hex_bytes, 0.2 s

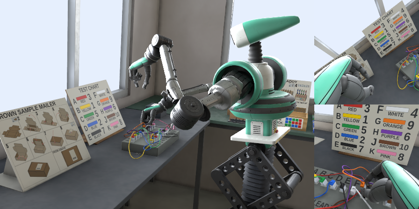R -31 560 2031, -23 84 -49, -92 -1 40, 1, tips 14 36 125, 16 59 126, 7 45 65, -10 42 58, -22 41 52. L -53 274 1646, 3 99 13, 88 3 -48, 9, tips 15 -30 124, 16 -64 125, 6 -43 74, -10 -40 66, -22 -39 60. Base. Camera 635, 1 21 98, 100 -6 0

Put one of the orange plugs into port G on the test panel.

7EA7917EA800800800FFF800800800800800800800800800800800800800800800800800800800800800E6D800800800800800800800800800800800800800800800800800800
